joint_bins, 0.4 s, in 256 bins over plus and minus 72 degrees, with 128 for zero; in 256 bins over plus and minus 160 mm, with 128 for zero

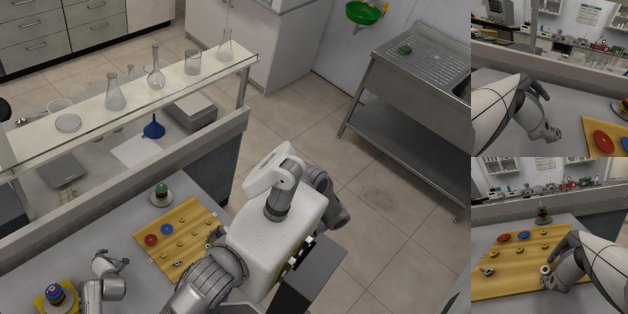R joints -18 36 -63 113 -57 -49 137, 306 -92 24, 33 57 -75, 87 -49 1, 18, tips 15 26 134, 16 74 135, 7 47 80, -11 44 72. L joints 6 58 -33 107 -148 24 -98, 520 232 99, 22 -68 -70, -95 -31 0, 45, tips 12 -9 134, 16 -93 136, 7 -47 81, -11 -43 72. Torso joints 896. Camera -155 612 1523, 35 -58 -74, -77 -63 13

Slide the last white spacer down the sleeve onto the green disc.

129 126 128 126 128 129 128 44 128 128 128 128 127 128 128 128 128 128 128 128 128 128 128 128 128 128 128 109 128 128 128 128 128 128 128 128 128 128 128 128 128
